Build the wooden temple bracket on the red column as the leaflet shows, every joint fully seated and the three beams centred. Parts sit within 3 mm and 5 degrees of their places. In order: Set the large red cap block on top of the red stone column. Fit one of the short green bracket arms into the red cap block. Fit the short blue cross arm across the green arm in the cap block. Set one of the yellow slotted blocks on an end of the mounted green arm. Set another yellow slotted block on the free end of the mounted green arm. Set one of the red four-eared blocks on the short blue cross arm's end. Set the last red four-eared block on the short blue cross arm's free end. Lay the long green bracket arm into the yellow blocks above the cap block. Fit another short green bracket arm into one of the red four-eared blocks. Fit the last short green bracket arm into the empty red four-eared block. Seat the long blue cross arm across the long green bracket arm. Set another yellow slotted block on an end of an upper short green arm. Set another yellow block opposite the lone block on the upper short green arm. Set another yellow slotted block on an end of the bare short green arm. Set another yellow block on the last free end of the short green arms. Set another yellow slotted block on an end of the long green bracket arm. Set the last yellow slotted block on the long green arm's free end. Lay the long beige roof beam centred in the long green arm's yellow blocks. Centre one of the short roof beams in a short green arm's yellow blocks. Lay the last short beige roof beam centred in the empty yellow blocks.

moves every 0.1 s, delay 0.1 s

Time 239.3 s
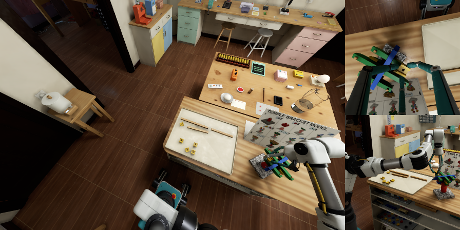C561 R644688276499600501455499589028t500482698i520510699m481509699e621633188

hold
R499500499m508500498
R499501499501501500500t500499500
R499502499502501501500
R499502498t500501499i493498498m506497498
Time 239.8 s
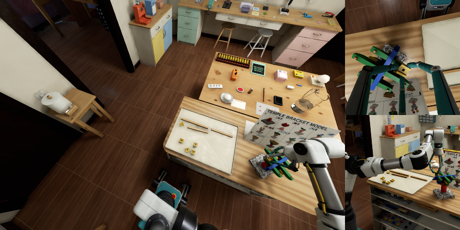C561 R644688276499600501455498589029t500481698i520510699m481510699e621633187

R500501498502502501500
Rt500501500
R500499499501502500500t500499501i496499499m504500499
Rt500494501i501502500m499503500
Rt500491501i504504500m496505500
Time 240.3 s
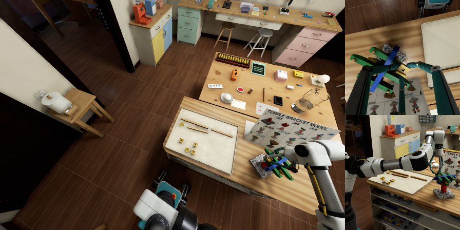C561 R644689276498600503457496590029t500481698i520510699m480509699e621634186

Ri504504501m496505501
hold
Ri501501500m499501500
R499496499
R499493499499500500500
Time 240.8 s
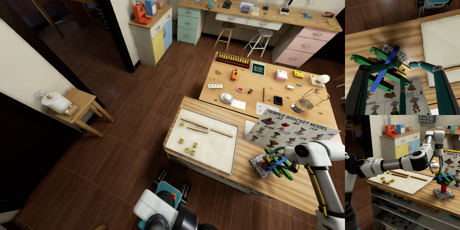C561 R644689276498600503458496590043t500472699i524514700m476514699e621634186

R498485500499500499500
R498478500498500499500
R497475500498500498500
R498477500498500498500
R498484500
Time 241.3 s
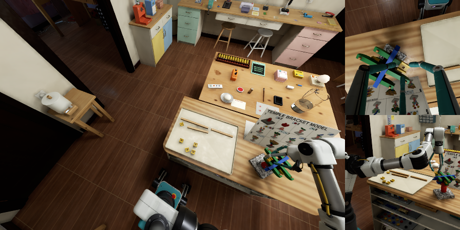C561 R644683276499600502458498591043t500472699i524514699m476514699e621632188

hold
hold
hold
hold
R491498502499499500500
R483499505499497500500e499496504
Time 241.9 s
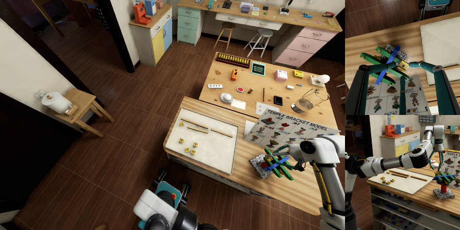C561 R644680276500600500457500591043t500472699i524514699m476514699e621631189

R466499510500494500500e499495505
R452499515500491500500e499495507
R439499518500488500500e498493510
R432500520500486500500
R429504521500486500500
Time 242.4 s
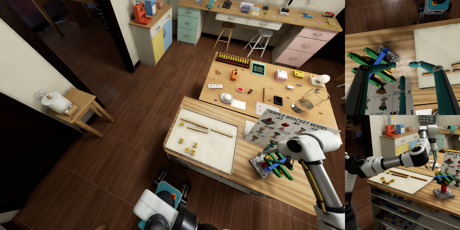C561 R627680281500600500447500585043t500472699i524514699m476514699e620627192

R429509521500486500500
R429516521500486500500
R430522520500486501500e498498525
R431527520500486501500e497497526
R432528520500486501500
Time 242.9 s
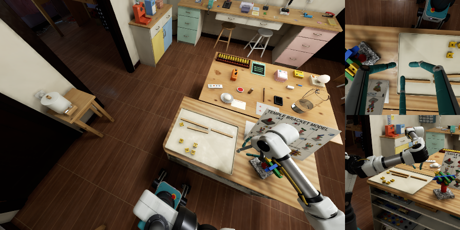C561 R601687289501600500432501574043t500472699i524514699m476514699e619625201

R432529520500486501500
R433530520500487501500
R433530520501487501500e492503540
R433529520501487500500e490503543
R432529520501486500500e487502546
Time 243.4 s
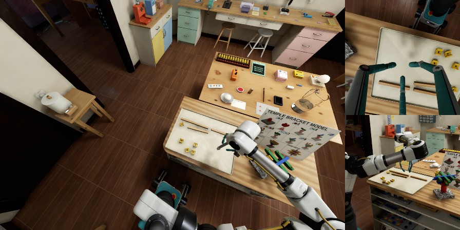C561 R578697297500600500421501562043t500472699i524514699m476514699e617625213

R432529520500486500500e484504550
R432530520500486501500e481506552
R434530520500487501500e479509552
R439530518500488501500e479511548
R447529515501490500500e480512542
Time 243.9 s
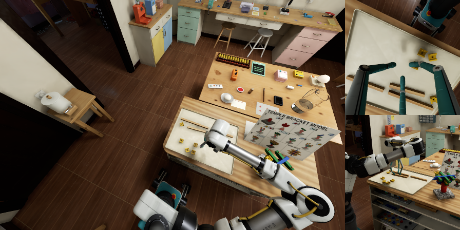C561 R551710305501600499411501545043t500472699i524514699m476514699e609626236

R461524510501493500500e485510530
R475519506501495500500
hold
R494505501
hold
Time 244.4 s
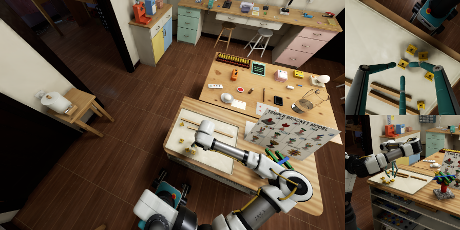C561 R542718308501600500408501539043t500472699i524514699m476514699e605629245

hold
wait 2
R499503499
R499507499
R499516499
R499522499
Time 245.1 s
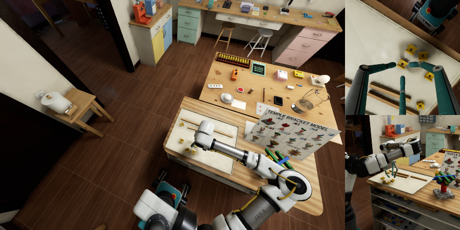C561 R541719308500600500408500539043t500472699i524514699m476514699e605630245

R499525499
R499524499
R499518499
R499512500
hold
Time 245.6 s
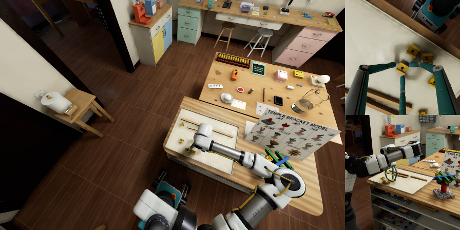C561 R541728308500600500408500539043t500472699i524514699m476514699e606635246

hold
hold
Rt500502500i498498500m502498500
Rt500508500i493496500m507495500
Rt500501500i499499500m501499500
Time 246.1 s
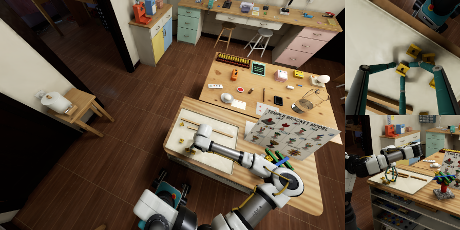C561 R541729308500600500408500539036t500476699i521512699m479512699e606636246

Rt500505499i493496498m506496498
Rm506497498
Rt500505499i493496498m507497498
hold
Ri493498499
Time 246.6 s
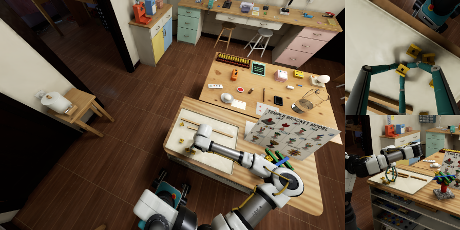C561 R541729308500600500408500539030t500480699i520510699m480510699e606636246

Rt500502500m507498499
hold
Ri493499498
Rm507498498
hold
hold
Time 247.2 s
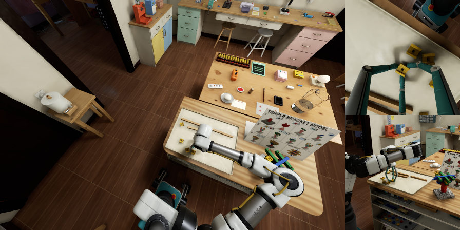C561 R541729308500600500408500539030t500480699i519510699m480510699e606636246

hold
Rm508498498
R499500499t500501499i492499498
hold
hold
Ri493499498m507499498
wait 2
R499496500m508499498
R499492500
R499481500
R499472500e500486495
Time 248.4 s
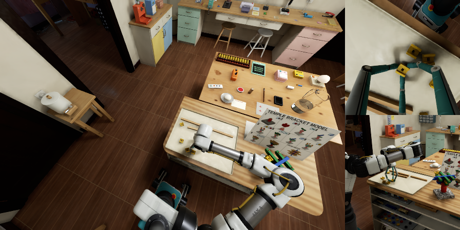C561 R542728308500600500408500539030t500480698i519511699m480511699e606635246

R498469499m508498498e499484495
R498472500e499484495
R498481499i492499498
R499489500t500500501
hold
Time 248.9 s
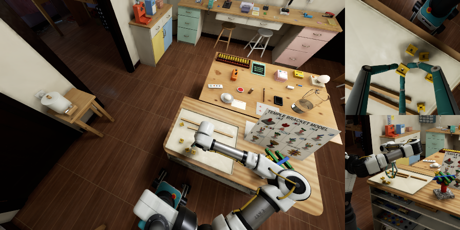C561 R542719308500600500408500539030t500480698i519511699m480511699e606630245

hold
Rt500502499i494497499m506497499
hold
R500498499
R504496497500501500500m507498498
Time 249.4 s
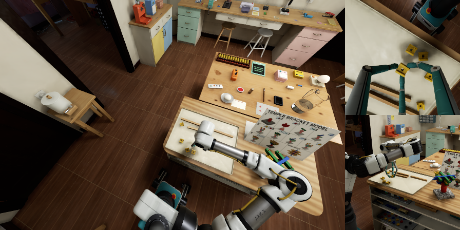C561 R542718308500600500408500539030t500480699i519510699m480510699e605630245

R512491493500503500500
R525484487500505500500
R538478481500507500500
R549472476500509500500i493499498e525493449
R556470472500511500500e525493442
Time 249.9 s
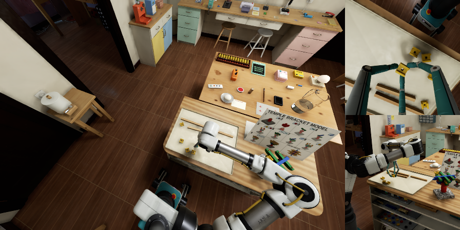C561 R548715305500600500409500542030t500480699i520510699m481510699e609629238

R559468470499511500500e524495439
R560467470499511500500e521496439
R560467470499511500500
R561467470500512500500
R561467470500512499500
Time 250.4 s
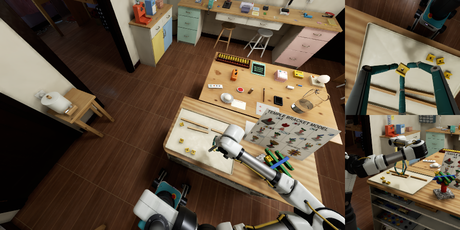C561 R572702293499600500417499556030t500480699i519510699m480510699e618626211

R560467470500512499500e509505446
R560467470499511499500e506505452
R560467470499511500500e504505455
R560467470499511500500i493499498e503507460
R561468470500512500500e501506461
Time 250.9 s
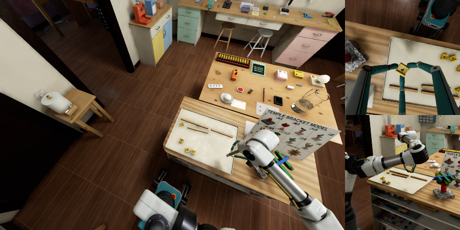C561 R593691283500600501426499567030t500480699i519510699m480510699e620628196

R561470469500512499500t500501500
R562475469500512499500
R563482469499512499500
R564488468499512499500
R566494467499513499500m507499498e500513477
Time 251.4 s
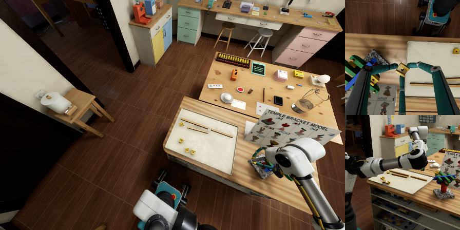C561 R617680271499600501437499578030t500479699i519510699m480510699e620630182

R566497467500513499500e499512477
R565499467500513499500e499510481
R561501469500512499500
R552507474500510499500
R539512480500507499500
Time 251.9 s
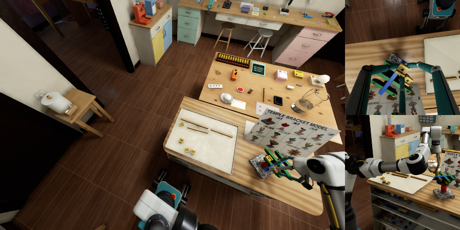C561 R643680260499600501451499587030t500479699i519510699m480510699e620635174

R523514487
R511512494
R503508498
hold
hold
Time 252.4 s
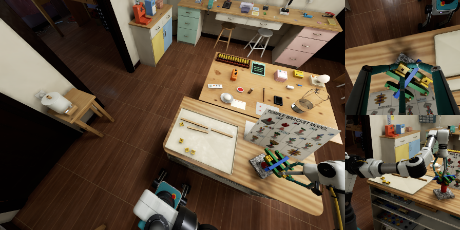C561 R653684254500600501457499590030t500479699i519510699m480510699e620638172

Ri492498498m508498498
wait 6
R498500499500501500500
R497501499499501501500
hold
hold
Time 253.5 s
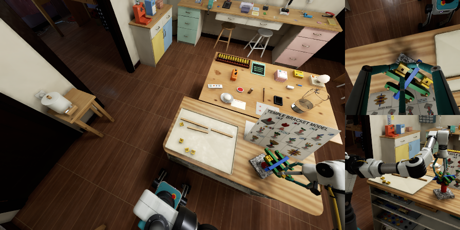C561 R653685254500600500457500590030t500479699i519510699m480510699e620638172

R498500500500501500500
R499501500
R499502500
R499503499
R498503499
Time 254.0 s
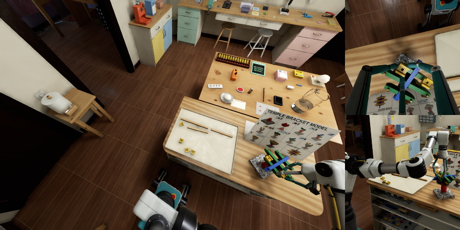C561 R653686254499600500458500591030t500479699i519510699m480510699e620639172

R498503499
hold
hold
hold
hold
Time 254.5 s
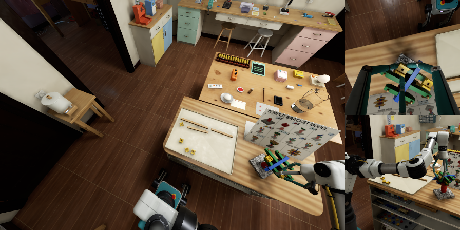C561 R653687254499600500458500591030t500479699i519510699m480510699e620639171

hold
hold
Ri492499498
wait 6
R499498500
hold
hold
hold
R498500500
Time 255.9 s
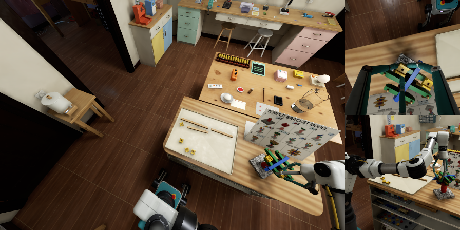C561 R653687254499600500458500591030t500479699i519510699m480510699e620639172

R498501500
R498502499501500500500
R499503499t500501500m508499498
hold
Rt500501500i494499499m506499499
